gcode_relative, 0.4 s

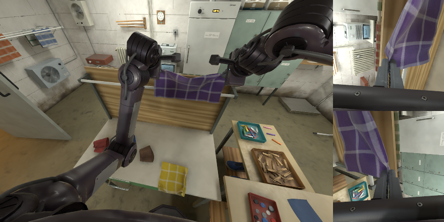R 607 -169 1430, 79 -2 -61, 61 -2 79, 2. L 615 118 1429, 79 -2 -61, -61 2 -79, 2. Base. Head 9 45. Camera 138 11 1651, 70 11 -71, 15 -99 0

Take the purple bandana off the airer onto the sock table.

T1 G91 G1 X-29.8 Y-0.1 Z5.3 A-0.1 B-4.1 C0.0 S0.0
T2 G91 G1 X-29.8 Y1.0 Z5.6 A0.3 B-4.3 C0.0 S0.6
